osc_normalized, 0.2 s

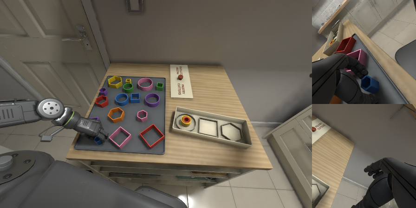R 467 -293 321, 0 0 -100, 100 0 0, 81, tips 13 -10 103, 18 89 104, 3 90 105, -11 90 102, -24 88 86. L 256 326 33, 0 0 -100, -26 97 0, 40, tips 13 -13 105, 20 -65 105, 6 -66 105, -8 -34 56, -17 -33 50. Base. Head 18 51. Camera 124 25 529, 60 20 -77, 32 -95 0

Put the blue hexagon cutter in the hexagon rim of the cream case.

[0.000, 0.000, 0.000, 0.000, 0.000, 0.000, -1.00, 0.000, 0.000, 0.000, 0.000, 0.000, 0.000, 0.000, 0.000, 0.000, 0.000, 0.000, 0.000, 0.000, 0.000, 0.000, 0.000, 0.000, 0.000, 0.000, 0.000, 0.000, 0.02, 0.000, 0.000, 0.000, 0.000, 0.000, 0.000, 0.000, 0.000, 0.000, 0.000, 0.000, 0.000, 0.000, 0.000, 0.000, 0.000, 0.000, 0.000, 0.000, 0.000]
